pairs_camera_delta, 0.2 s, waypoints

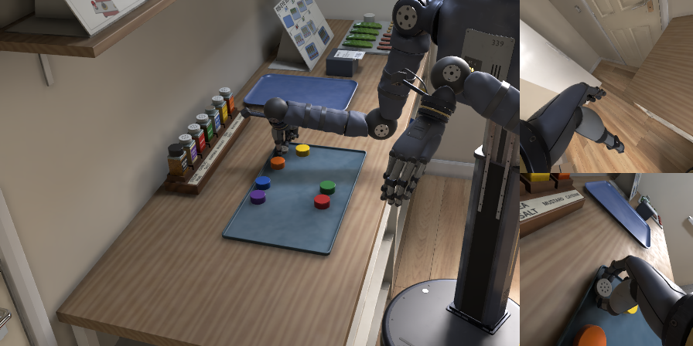R 72 -81 1963, 6 84 54, 26 -54 80, 36, tips 16 23 123, 23 74 125, 6 74 125, -10 40 66, -22 39 59. L 285 19 1181, 7 84 54, 71 -42 56, 96, tips 15 12 123, 21 -106 124, 4 -106 125, -13 -107 122, -28 -104 102. Base. Camera 1882, -7 -84 -54

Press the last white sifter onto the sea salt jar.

R: position x=+0 y=+0 z=+0 grip=-19 thumb thumb_x=+3 thumb_y=+39 thumb_z=-15 index index_x=-2 index_y=-21 index_z=-5 middle middle_x=+0 middle_y=-20 middle_z=-6 ring ring_x=+0 ring_y=+0 ring_z=-1 little little_x=+1 little_y=+0 little_z=-2 | L: position x=+0 y=+0 z=+0 | base forward=+0 left=+0 turn_left=+0.0
